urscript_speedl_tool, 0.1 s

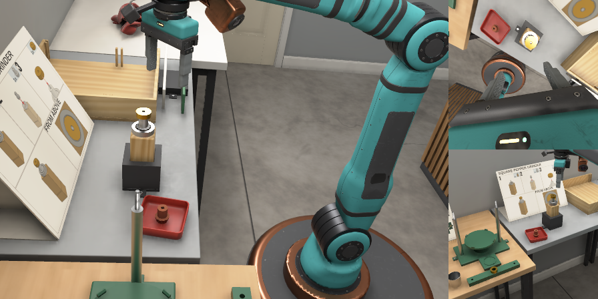R -65 441 869, 0 100 0, -77 0 64, 80. Camera 724, 7 58 81, 99 -12 0

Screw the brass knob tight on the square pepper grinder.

halt
